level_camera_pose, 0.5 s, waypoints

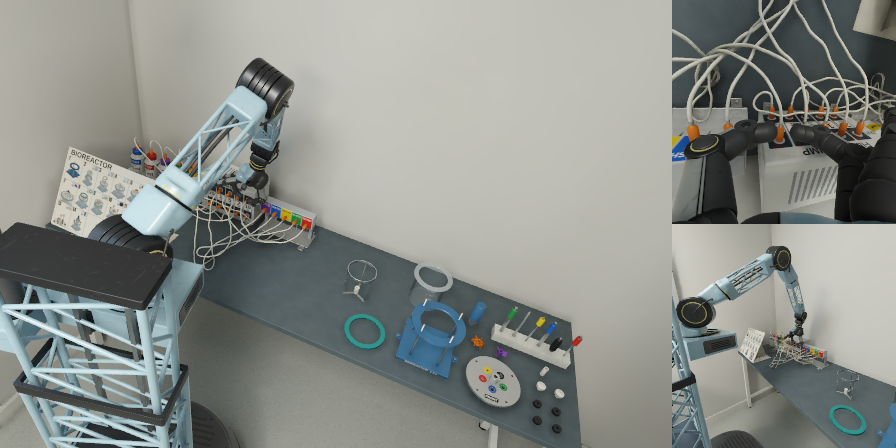R -178 1061 1395, -24 97 8, -92 -25 29, 15, tips 0 -20 158, 30 125 156, 0 18 160, -30 124 158. Base. Camera 2015, 11 62 78, 98 -17 0
R456765599476597508408475529015t500500500i500500500m500500500r500500500 B500500500

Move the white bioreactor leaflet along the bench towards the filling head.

R450742592476597507408475529015m500501500r500501499
